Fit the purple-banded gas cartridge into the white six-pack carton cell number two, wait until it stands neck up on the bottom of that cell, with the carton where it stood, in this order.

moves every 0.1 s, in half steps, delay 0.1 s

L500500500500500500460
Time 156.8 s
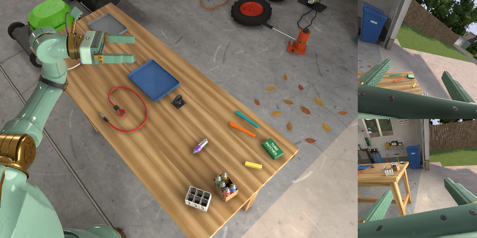C557 R461692157565515574576487436110e373720151 L461634389598518507512469406110e376685407

L508512491501498503460
L522530481499496504460
L535552470500492510478
L539572464502488516500
L539584461502484518500
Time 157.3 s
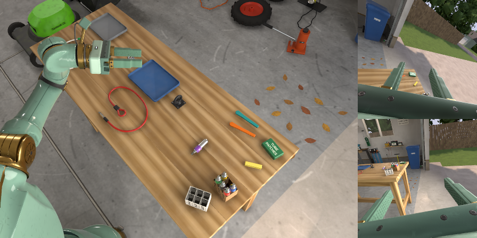C557 R461692157565515574576487436110e373720151 L466642385597524511518470406052e376684407

L539588461502484518500
L539592461501484520500
L536594464501484520500
L529582469502488516500
L519558479500492510500
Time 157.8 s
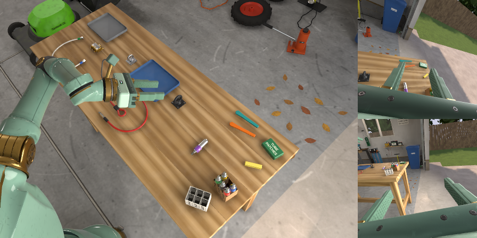C557 R461692157565515574576487436110e373720151 L476665375588539525536476410052e380671409

R497498501 L514542483500494507500
L513538485500496507500e518444491
L511538488500496507500e514436490
L513548487500492510500e526408479
L522572479500488514500e559376456
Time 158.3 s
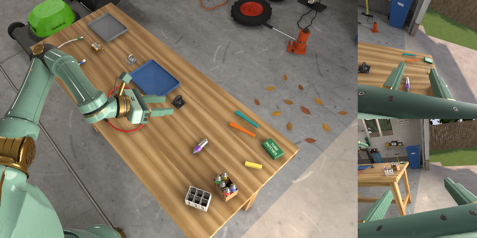C557 R461692157565515574576487436110e373720151 L481678370583546531544480412052e386651406

L529592471500486517500e591374434
R501500498 L530598470500486517500e607416428
L529600471500486517500e614468432
L528602473499486519500e609498436
L527602478501486520500
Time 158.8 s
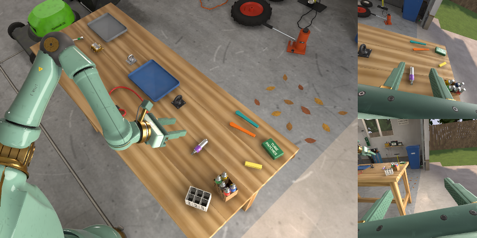C557 R461692157565515574576487436110e373720151 L488701364572555541556487418052e408633391

L525600481501484520500
L523594487500486517500
L520588492499488516500
L518574498498490513500
L515560503500494507500
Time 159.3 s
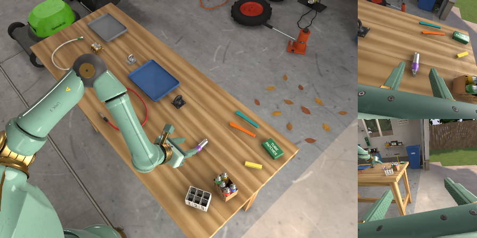C557 R461692157565515574576487436110e373720151 L496727360555566551568499427052e432643375

L509540504501498503500
L503518502
L499502502
hold
hold
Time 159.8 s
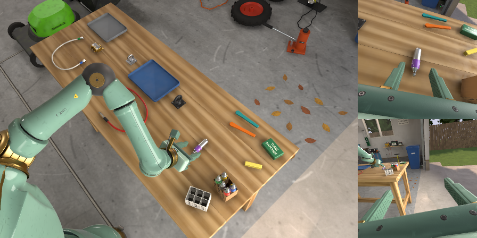C557 R461692157565515574576487436110e373720151 L497733361554567551569500428052e434647374

hold
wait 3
L506512509499498502500
L513526516
L515536517
L513538513500500500500
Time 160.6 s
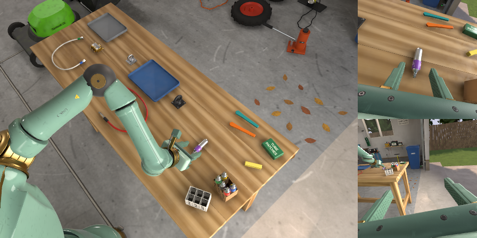C557 R461692157565515574576487436110e373720151 L499736363553567552570500428052e436650374

L510532510
L507524507
L502514504
hold
hold
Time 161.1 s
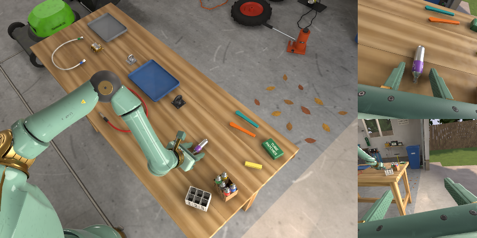C557 R461692157565515574576487436110e373720151 L501743365553567552570500428052e437655373

hold
L499498502500500500460
L499498502500500500460
L500498500500500500460
L500500500500500500479
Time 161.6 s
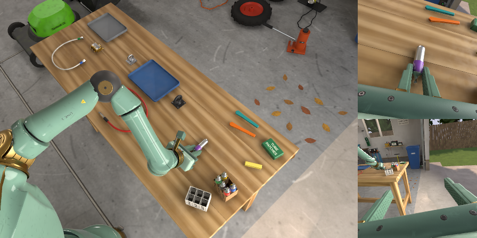C557 R461692157565515574576487436110e373720151 L501743365553567552570500428020e437655373

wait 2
L498486499
L499466497
L501448496494496501500
L500442490487490501500
L499444487479486503500
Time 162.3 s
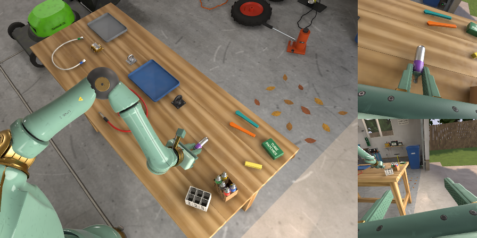C557 R461692157565515574576487436110e373720151 L501736364552569551571499430020e434649375

L500454486473482504500
L500462483469480503500
L501468481468480505500
L500470478468480505500
L500472476468480505500
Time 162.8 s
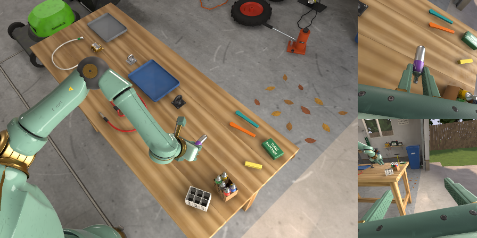C557 R461692157565515574576487436110e373720151 L501725360541582539582485444020e429646380

L499474473469480503500
L499476473468480505500
L499478470468478505500
L498480467468478505500
L498480464469480503500
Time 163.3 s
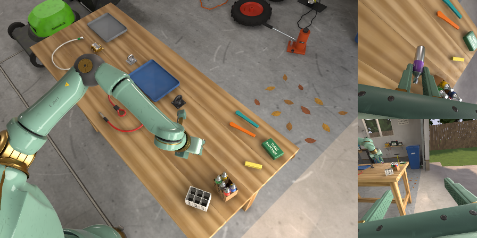C557 R461692157565515574576487436110e373720151 L501719352532593520591475467020e427646382

L499482463467480502500
L500486461466480504500
L498488460468480505500
L498486460468480505500
L498488457468480505500e499504504
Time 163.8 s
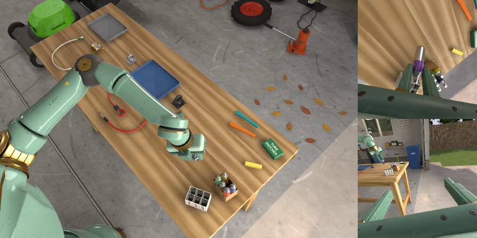C557 R461692157565515574576487436110e373720151 L500715342527596497596473492020e427649384

Re499498502 L498490457468480505500e497498501
Re501500498 L498492457467480502500e496496502
L497494459467480502500e494500505
L499494458466480504500e496500502
L497496459468480505500e498502503
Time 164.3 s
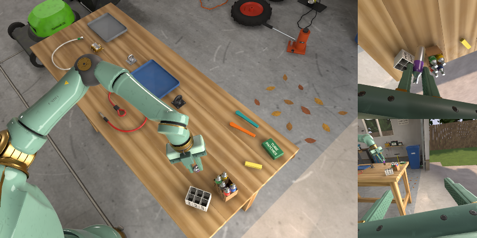C557 R461692157565515574576487436110e373720151 L500713332526593476596476515020e426648384

L497498459468480505500e496506502
L498498460466480504500e494506505
L498502464466480504500e496510509
L496502466468480505500e496508509
L495502468469480503500e493508510
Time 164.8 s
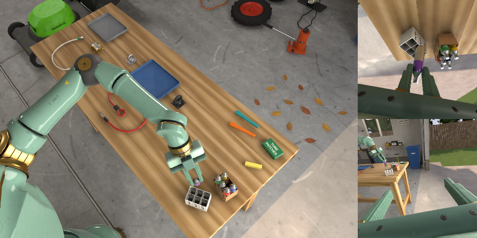C557 R461692157565515574576487436110e373720151 L500713321529583453591490539020e425650385

L497504469473484504500e495506507
L497510472479488503500e502508501
L497512479487494501500e504504498
Le504504498
hold
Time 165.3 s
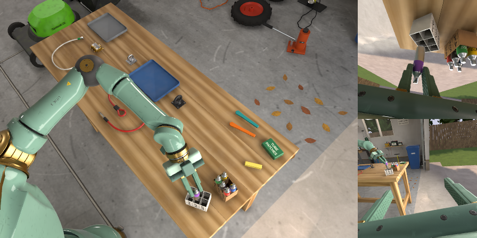C557 R461692157565515574576487436110e373720151 L499715314533574442587500550020e426651386

hold
hold
L500500500
L501504498499498497500
L501508498e501498498
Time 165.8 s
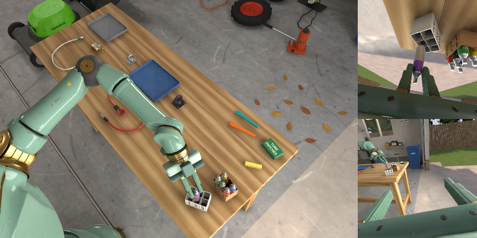C557 R461692157565515574576487436110e373720151 L500715314534574442586500550020e426651386

L500510500e502496497
L500508500e503494495
L500510500
L500510500
L497510501
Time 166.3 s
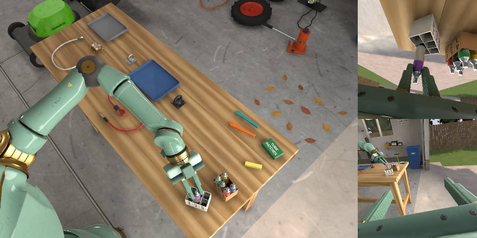C557 R461692157565515574576487436110e373720151 L500718313535574442586499551020e427651385

L497510501
L498510499
L500510500
L500508500
L500508500
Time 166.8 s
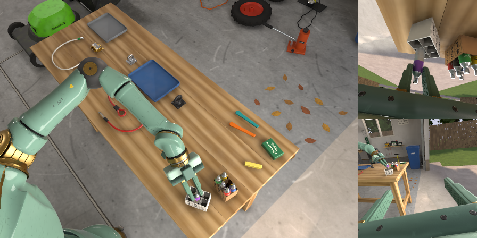C557 R461692157565515574576487436110e373720151 L500721314535574442586499551020e427652384

L498510499
L497510501
L497510501
L499510502
L500510500e503496495
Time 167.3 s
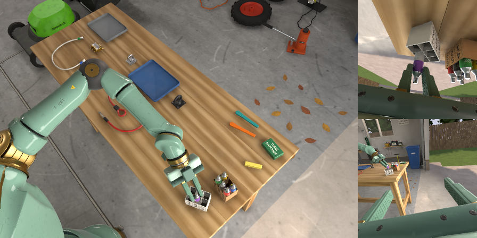C557 R461692157565515574576487436110e373720151 L500724313535574442586499551020e428653384

L500510500e503496495
L500510500e506502495
L499512502
L499510502
L497508501
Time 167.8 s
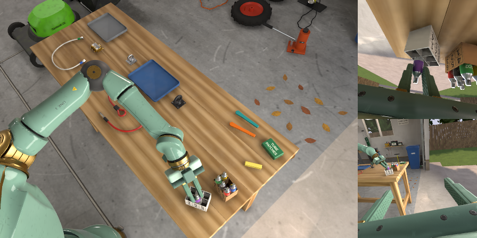C557 R461692157565515574576487436110e373720151 L500727314535574442586499551020e429654383

L498510499
L500510500
L500510500
L500506500
hold
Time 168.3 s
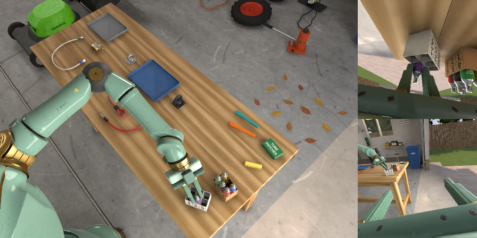C557 R461692157565515574576487436110e373720151 L500730313535574442586499551020e429655383

L497502501
hold
hold
L498502499500500500539
hold
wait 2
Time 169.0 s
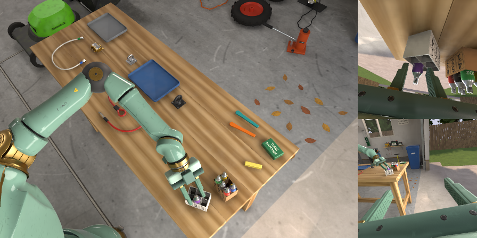C557 R461692157565515574576487436110e373720151 L500730313535573442586499551060e429656383

L497488505
L494472513
L489454519497500498500
L483444525489500495500
L481438531482500490500
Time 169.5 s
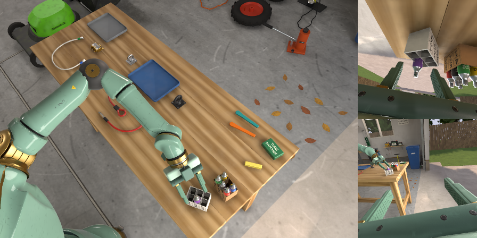C557 R461692157565515574576487436110e373720151 L498724316536572441586499551059e424653388

L477436538479502488500e434512554
L476438539482502488500e437508547
L475446536484500492500e445508538
L482462526489500495500
hold
